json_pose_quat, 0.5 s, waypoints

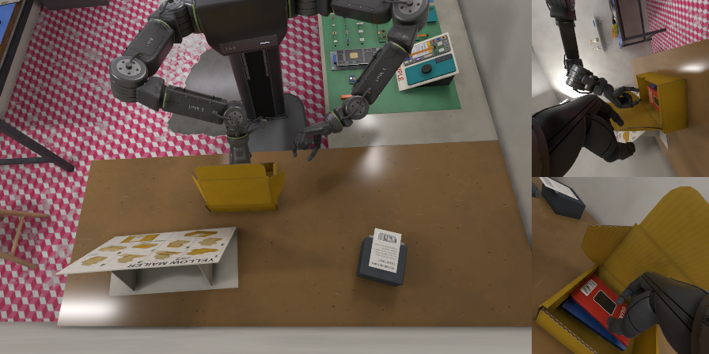R 542 -55 112, 4 -1 -100, 100 -8 4, 12, tips 13 21 104, 13 57 105, 5 36 62, -8 34 55, -18 33 50. L 544 117 176, 77 -44 -46, 40 90 -20, 18, tips 13 -18 104, 13 -61 105, 5 -36 62, -9 -34 55, -18 -33 49. Base. Camera 976 57 1089, -38 -6 -92, 11 99 -11
{"right": {"position": [0.542, -0.055, 0.112], "rotation": [0.015, 0.734, 0.679, 0.011], "gripper": 0.012, "thumb": [0.013, 0.021, 0.104], "index": [0.013, 0.057, 0.105], "middle": [0.005, 0.036, 0.062], "ring": [-0.008, 0.034, 0.055], "little": [-0.018, 0.033, 0.050]}, "left": {"position": [0.544, 0.117, 0.176], "rotation": [0.485, 0.127, 0.845, -0.189], "gripper": 0.018, "thumb": [0.013, -0.018, 0.104], "index": [0.013, -0.061, 0.105], "middle": [0.005, -0.036, 0.062], "ring": [-0.009, -0.034, 0.055], "little": [-0.018, -0.033, 0.049]}, "base": [0.000, 0.000, 0.000]}

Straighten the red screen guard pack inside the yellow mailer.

{"right": {"position": [0.579, -0.049, 0.053], "rotation": [0.014, 0.742, 0.670, 0.009], "gripper": 0.016, "thumb": [0.013, 0.020, 0.105], "index": [0.013, 0.059, 0.105], "middle": [0.005, 0.037, 0.062], "ring": [-0.008, 0.034, 0.056], "little": [-0.017, 0.033, 0.050]}, "left": {"position": [0.543, 0.117, 0.176], "rotation": [0.485, 0.128, 0.845, -0.189], "thumb": [0.012, -0.018, 0.104], "index": [0.013, -0.060, 0.105], "middle": [0.005, -0.037, 0.062], "little": [-0.018, -0.033, 0.050]}}
